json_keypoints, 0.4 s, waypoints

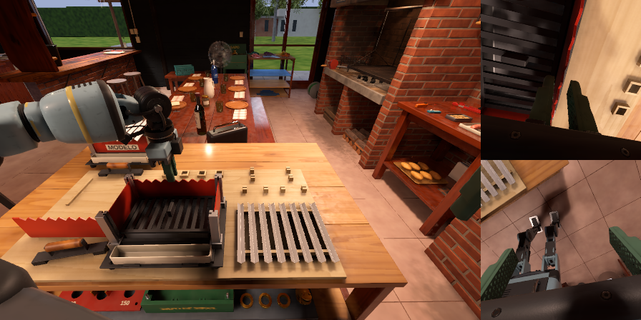R 350 -253 334, 0 0 -100, 0 -100 0, 110. L 478 346 165, 1 -2 -100, 95 30 0, 17. Base. Head 17 34. Camera 104 25 526, 79 24 -57, 29 -96 0
{"right": {"points": [349.8, -253.5, 453.7, 350.2, -188.4, 333.7, 350.2, -318.4, 333.7]}, "left": {"points": [477.4, 348.0, 285.3, 496.1, 351.2, 165.4, 460.5, 340.1, 165.3]}, "base": [0.0, 0.0, 0.000], "head": [0.294, 0.600]}

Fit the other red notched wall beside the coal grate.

{"right": {"points": [349.6, -253.4, 454.1, 350.0, -188.4, 334.1, 350.0, -318.4, 334.1]}, "left": {"points": [439.4, 413.4, 309.7, 460.1, 418.3, 189.7, 420.1, 405.9, 189.6]}, "base": [0.1, 0.0, 0.000]}
